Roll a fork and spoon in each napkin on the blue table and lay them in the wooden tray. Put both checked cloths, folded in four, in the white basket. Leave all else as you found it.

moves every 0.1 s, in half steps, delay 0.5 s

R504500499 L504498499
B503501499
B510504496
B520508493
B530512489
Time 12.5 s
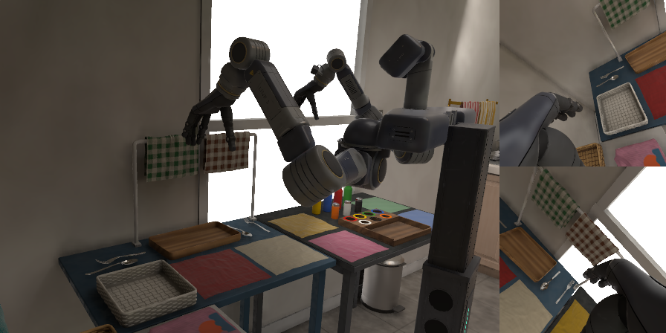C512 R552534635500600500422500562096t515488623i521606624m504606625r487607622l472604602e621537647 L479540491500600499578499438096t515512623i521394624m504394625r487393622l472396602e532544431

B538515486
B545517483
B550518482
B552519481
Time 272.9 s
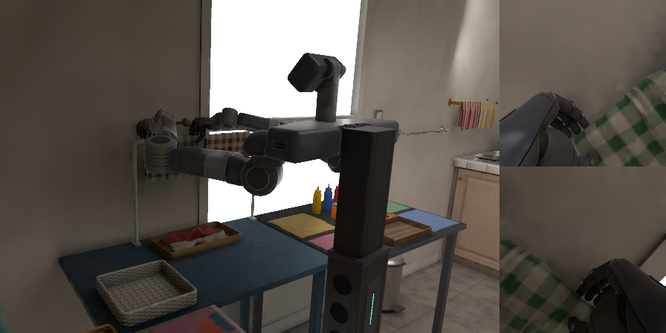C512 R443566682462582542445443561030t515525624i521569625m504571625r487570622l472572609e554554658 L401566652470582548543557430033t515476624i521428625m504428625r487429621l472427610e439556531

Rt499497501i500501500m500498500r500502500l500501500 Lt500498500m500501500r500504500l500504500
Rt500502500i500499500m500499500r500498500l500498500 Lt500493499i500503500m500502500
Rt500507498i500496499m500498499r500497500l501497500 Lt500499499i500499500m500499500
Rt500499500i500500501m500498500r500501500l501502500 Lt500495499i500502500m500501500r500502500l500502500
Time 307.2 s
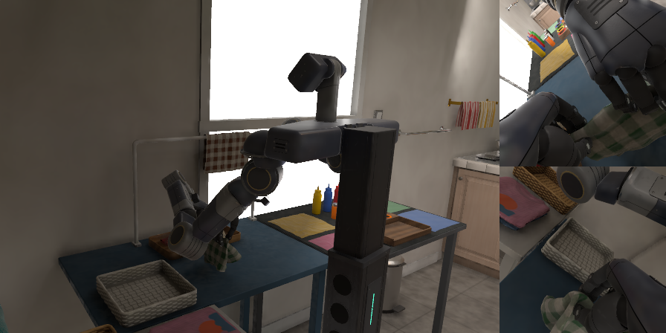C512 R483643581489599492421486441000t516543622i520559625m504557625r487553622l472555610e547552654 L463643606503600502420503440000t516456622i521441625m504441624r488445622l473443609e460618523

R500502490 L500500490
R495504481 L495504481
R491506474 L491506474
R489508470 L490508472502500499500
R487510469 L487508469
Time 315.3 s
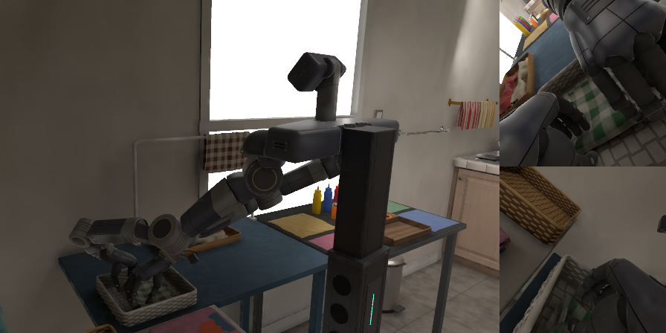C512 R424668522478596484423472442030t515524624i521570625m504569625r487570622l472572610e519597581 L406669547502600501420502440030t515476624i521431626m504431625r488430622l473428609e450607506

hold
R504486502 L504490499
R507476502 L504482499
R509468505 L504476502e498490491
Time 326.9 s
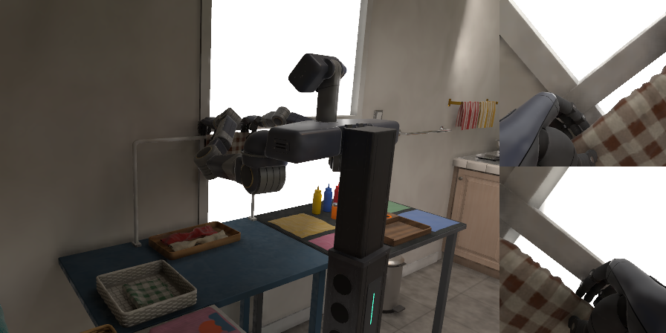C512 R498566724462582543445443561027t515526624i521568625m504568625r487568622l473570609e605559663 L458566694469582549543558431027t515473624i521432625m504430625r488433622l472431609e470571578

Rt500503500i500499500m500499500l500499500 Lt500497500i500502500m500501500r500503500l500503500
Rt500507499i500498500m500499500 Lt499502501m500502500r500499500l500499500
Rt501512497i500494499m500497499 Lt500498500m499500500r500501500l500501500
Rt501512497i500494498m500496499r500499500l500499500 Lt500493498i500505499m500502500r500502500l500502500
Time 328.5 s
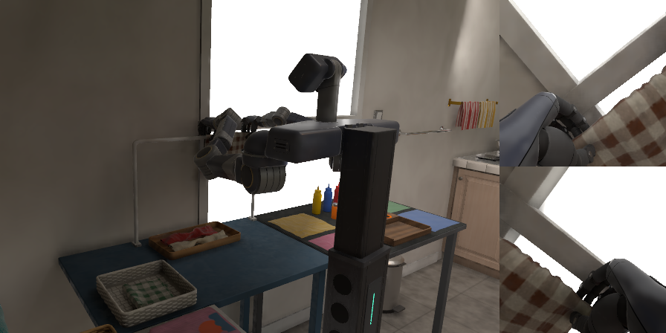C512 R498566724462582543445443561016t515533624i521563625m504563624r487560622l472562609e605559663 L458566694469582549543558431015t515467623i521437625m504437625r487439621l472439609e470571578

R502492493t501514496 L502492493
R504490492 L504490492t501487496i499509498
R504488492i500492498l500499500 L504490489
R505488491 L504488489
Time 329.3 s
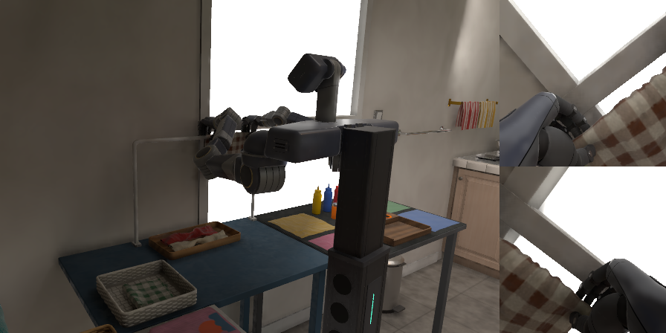C512 R498566724462582542445443561015t516532624i521563625m504562624r488559622l472561609e605559662 L458566693470582548544557431015t516467624i521437626m504437625r487439621l472440609e470571578

R500500500t500505499 L499502498t500496499i500504499m500501500l500501500
R502500499t500506498 L499502496t500495499m500502500
R500498497t500507498i499495499l500499500 L501500494i500505499
R502498496m500498499l500498500 Ll500501500
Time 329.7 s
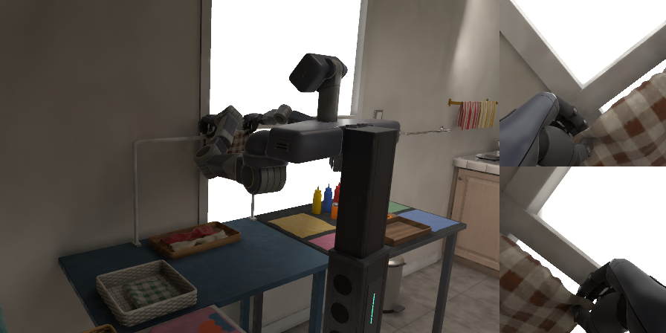C512 R499563722461582543445442561002t516542622i521558624m504561624r488557621l472560609e606558662 L459563692469581549543558431002t516458621i521442624m504439624r488441621l472441609e470570578

R502496496 L501498494t500495498i500507498m500502500l500502500
R502496496t501507498i500494498m500497500 L501496494t500494498
R501494494m500497500 L501494494
R502494493i500493498l500499500 L502494493m500502499
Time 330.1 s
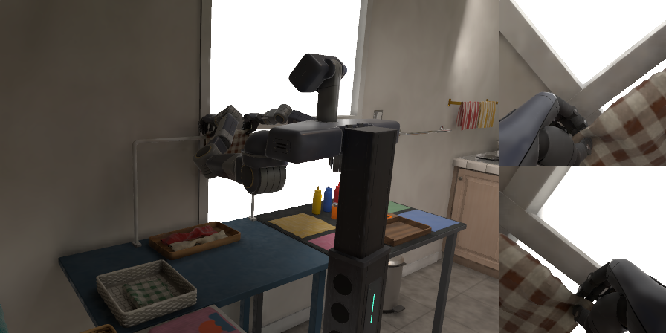C512 R499563722462582543445443561002t516542622i521558625m504560625r488557621l472559609e606558662 L459563692469582549543558431001t516457622i521442625m504441624r488441621l472442609e470570578

R502494493t501508497 L502494493i499507498
R502494493m501497499l501498500 L502494493t500494498l500501500
R502494493i499493498 L502494493
R501494494 L503494495
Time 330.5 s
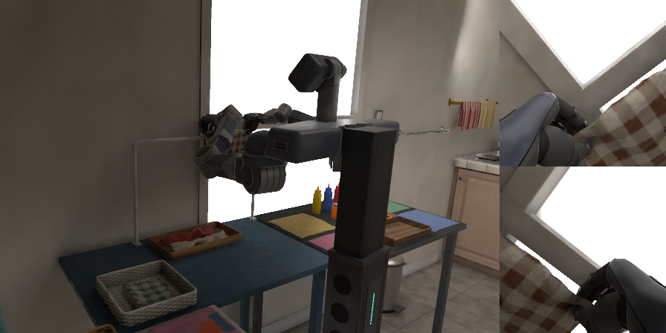C512 R499563722462582543445443561001t516543622i521557625m504559625r488557621l472557609e606558662 L459563691469582549543558431000t516457622i521443625m504442624r488441621l472444609e469570577

Rm500497499 L502496496m501502500
Rt501509497i500492497 Lt500493498
hold
Li500508497m500502499
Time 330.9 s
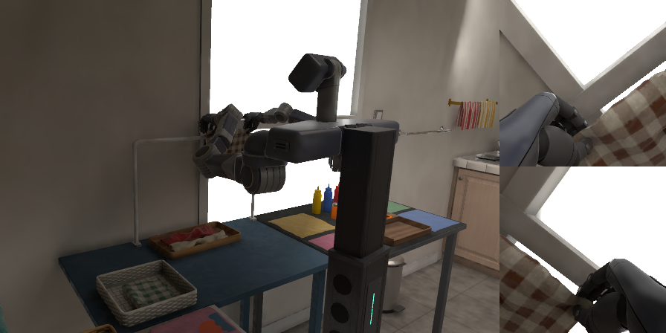C512 R500562722462582543445443561000t516542623i521557625m504558625r488557621l473555609e607557662 L459562691469582549543558431000t516457622i521443625m504442624r488441621l472444609e469570577

Lt500493497m500503499l500501500
hold
hold
Lt500492497
hold
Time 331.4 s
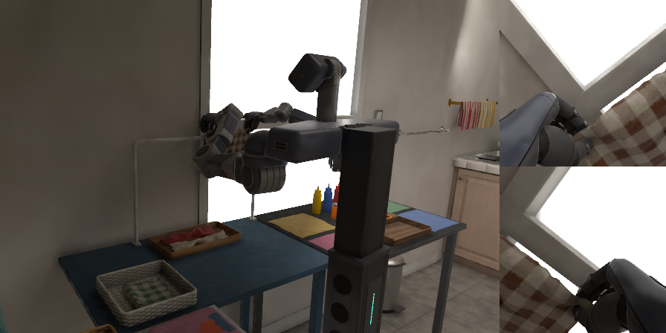C512 R500562721462582543445443561000t516542623i521557625m504558625r488557621l473555609e607557662 L459562691469582549543558431000t516456622i521442625m504442625r488441621l472445609e469570577

R501498494t501511496i499491497m500496499 Lt501491497i499509497
R504490492t501513495m500496498r500499500 L502490490t501489496i499510497m500503499e497490500
R508480488t501514495i499490497 L505480488t501488495
R511474485m500496498l500499500 L507474484i499511496m500504498
R514470483i500489496m500496498 L512472480l500501500
R515468480t501514494m500495498r500499500 L512468477
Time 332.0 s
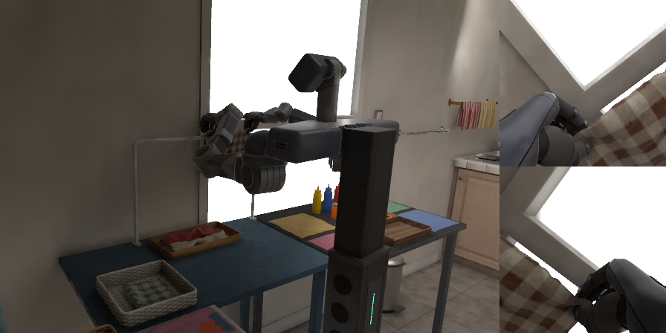C512 R500562721462582543445443561000t516542623i521557625m504558625r488557621l473555609e607557662 L459562691469582549543558431000t516457622i521443625m504443625r488441621l472446609e469570577

R517466476l500499500 L514466476
R518466472e504504499 L516466472
R521468469t501514494r500499500 L519466466
R523470468 L522470464
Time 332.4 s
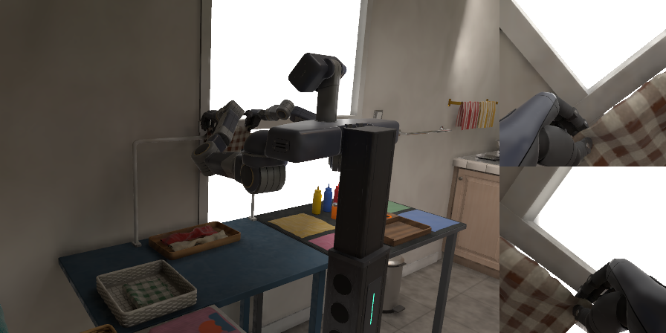C512 R502557719462582543445443561000t516543623i521557626m504557625r488556621l473554609e609555661 L461557688469582549543558431000t516457622i521443626m504444624r488441621l472446609e468567577

R525470461e513498494 L525472461497500500500
R530472455r500499500e513512497 L527472454e492484491
R532474451499500498500 L531472449
R534476446497500497500 L532476445499500498500
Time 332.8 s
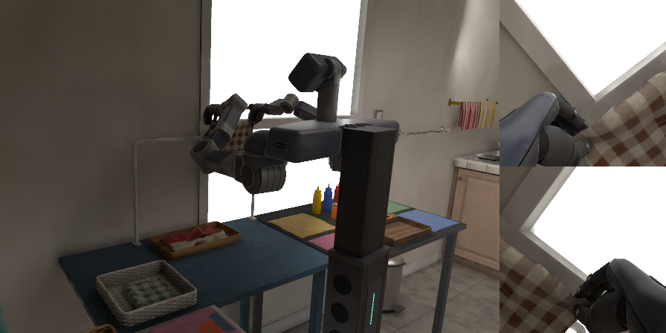C512 R505551715462582543445443561000t516543623i522557626m504555624r488555621l473553609e611554660 L464551684469582549543558431000t516457622i521443626m504444624r488441621l472447609e467566576

R534480444496500495500r500499500 L533482442495500497500
R533490442495500497500 L530490442495500497500
R527500442495500497500e524490485 L527500442495500497500
R519516438496500495500e523494487 L519516435495500497500
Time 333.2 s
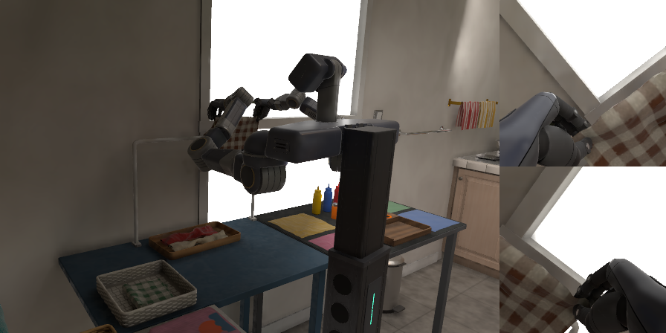C512 R511545707462582543445443561000t516543623i522557626m504555624r488554621l473553609e614555659 L470545675469582548543557430000t516457622i521443626m504444624r488441621l472447609e466563575

R511530431495500494500r500499500e518498490 L510530430493500495500
R501540429493500495500e509500495 L501540429492500496500
R492546431493500495500 L494546433492500496500
R486548439492500494500e479516515 L487548441492500494500e475534466
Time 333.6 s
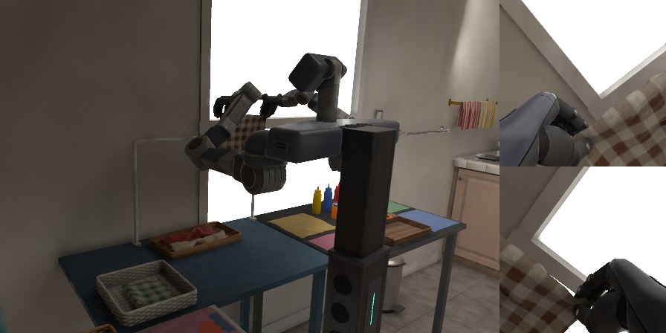C512 R519542695464584540444446563000t516543623i522557626m504555624r488553621l473553609e620553656 L477542663471584546544554429000t516457622i521443626m504444624r488441621l472447609e464562573

R479546450492500494500r500499500e463522525 L479548450492500494500e474534465
R472548453495498494500 L473548455492500496500e473538460
R469550453495500494500 L468550454493500498500
R466550453496500495500 L465552451495500497500
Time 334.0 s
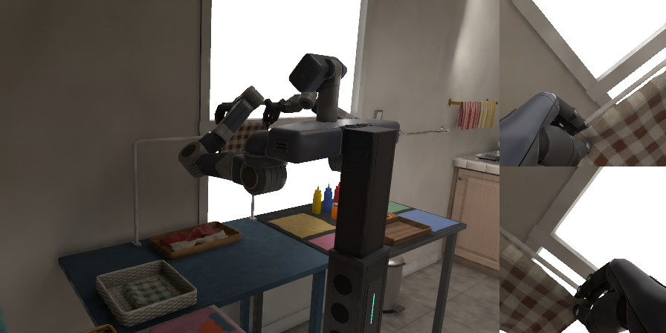C512 R520550680467587537442450565000t516543623i522557626m504555624r488552621l473553609e624552653 L479549649473587542546550426000t516457622i521443626m504444624r488441621l472447609e459567569

R463552452496500495500r500499500 L465554451493500495500
R462554454493500495500e438518525 L462554454493500495500
R460556455493500495500e428530526 L460556458495500497500
R460558458496500495500 L461558459495500497500
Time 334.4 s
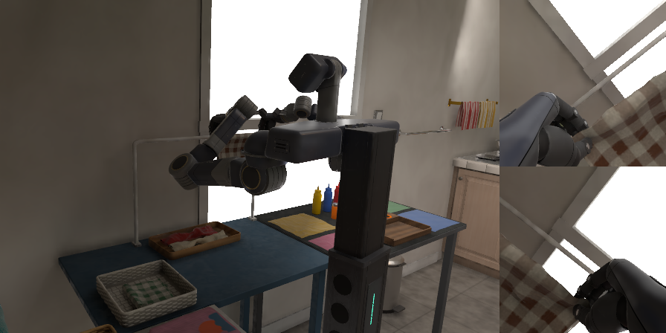C512 R516561670470590533440456567000t516543623i522557626m504555624r488552621l473553609e618554657 L474561638476590538547544424000t516457622i521443626m504444624r488441621l472447609e453576561

R461558462496500495500r500499500 L463558461495500497500
R465556464496500495500 L465556464495500497500
R468556467497500497500 L468556467495500497500e504544442
R470556470496500498500 L470556470496500498500e508540444
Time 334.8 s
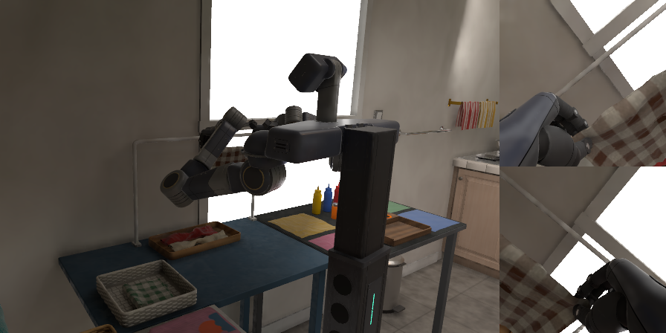C512 R508573660473592529439461569000t516543623i522557626m504555624r488551621l473553609e607555661 L466573628479592534549540422000t516457622i521443626m504444624r488441621l472447609e449587550

R471556474496500498500r500499500 L471556474496500498500
R474556478497500497500e460518502 L474556478496500498500
R477554478497500497500 L477554478496500498500
R478552479497500497500 L478552479
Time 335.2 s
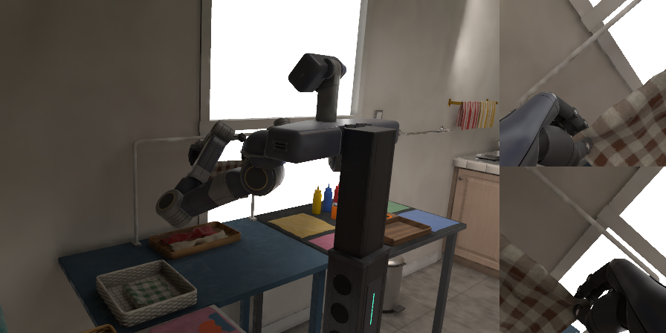C512 R499586652477594526438465570000t516543623i522557626m504555624r488550621l473553609e593559665 L458586620482594530549535420000t516457622i521443626m504444624r488441621l472447609e448599537

R479552481497500497500r500501500 L479552481496498498500
R482552481497498497500e473526496 L480550482
R483550483e475522495 L483548483499500498500
R484546484497500500500e478522495 L484546484499500498500
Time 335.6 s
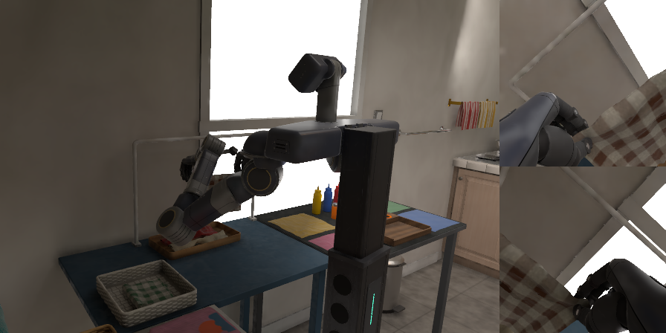C512 R493599647479595524437468571000t516543623i522557626m504555624r488549621l473553609e583564665 L451599615483595527550532419000t516457622i521443626m504444624r488441621l472447609e451608525

R486542486r500499500e481524495 L484544484497500500500
R488540489499500498500e483520496 L487542487497500500500
R488538489497500497500e482518494 L488538489499500498500
R490534490e485518494 L490534490499500498500e516510482
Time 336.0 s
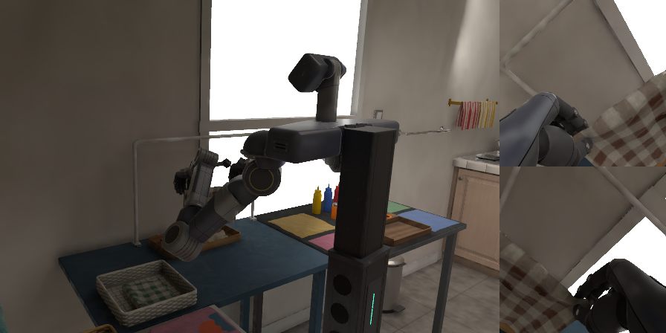C512 R488610643481596522436471571000t516543623i522557626m504555624r488550621l473553609e576570664 L446610611484596525551529419000t516457622i521443626m504444624r488441621l472447609e457616517

R494530492r500501500e488516495 L492530491
R495526494 L494526492
R496520495 L496520495
R499512496 L499512496497500500500
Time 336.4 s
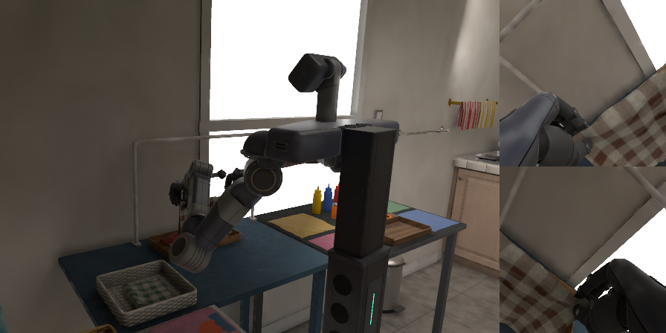C512 R485620640482596521436473571000t516543623i522557626m504555624r488549621l473553609e571574663 L443620608485596523551527418000t516457622i521443626m504444624r488441621l472447609e463622511

Rr500499500
R502498499 L502498499500500500500
hold
hold
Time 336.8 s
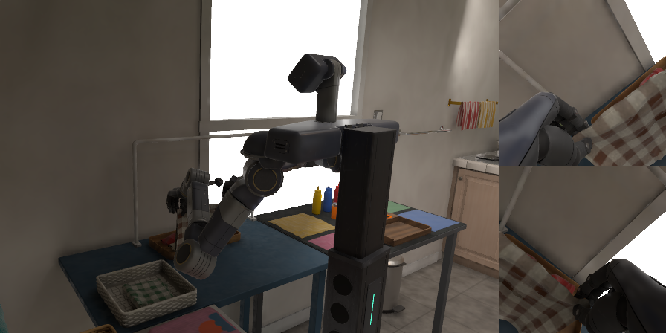C512 R483627639482596520436473572000t516543623i522557626m504555624r488550621l473553609e568578662 L441627607486596523551527418000t516457622i521443626m504444624r488441621l472447609e467625507

Rr500501500
R503498500 L503498500
R504498502
L501498502
Rr500499500
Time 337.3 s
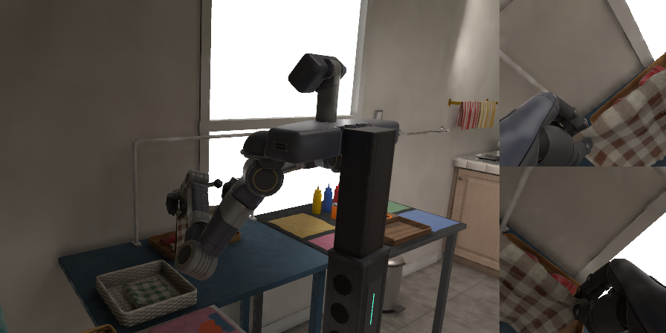C512 R482628638482596520436474572000t516543623i522557626m504555624r488549621l473553609e567579662 L441628607486597522551526418000t516457622i521443626m504444624r488441621l472447609e468625507

hold
hold
hold
Rr500501500
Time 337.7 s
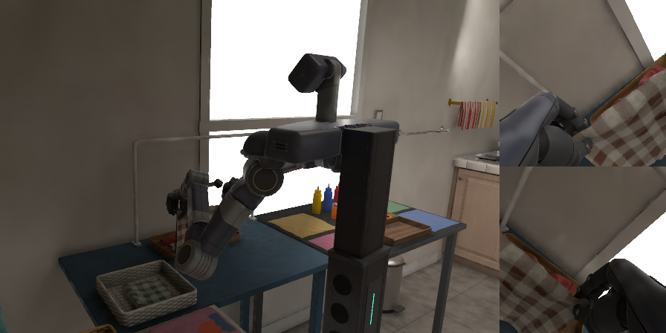C512 R483628639482596520436473572000t516543623i522557626m504555624r488550621l473553609e568579662 L441628607486597522551526418000t516457622i521443626m504444624r488441621l472447609e468625507

R502500499
hold
Le521516513
Rr500499500 Le540528527
Le544530531
Le541526531
Le538522531
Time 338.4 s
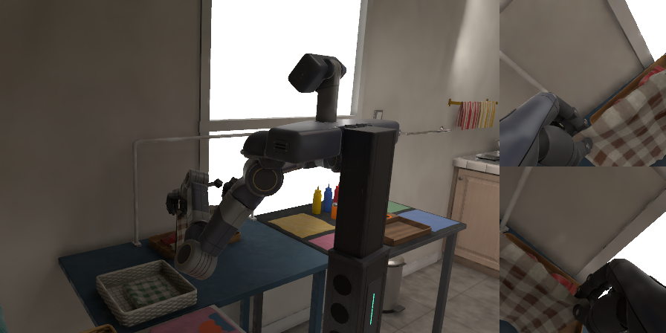C512 R483628639482596520436473572000t516543623i522557626m504555624r488549621l473553609e568579662 L441628607486597522551526418000t516457622i521443626m504444624r488441621l472447609e468625507

Rr500501500 Le537518529
Le533516527
Le532512526
Le529510526
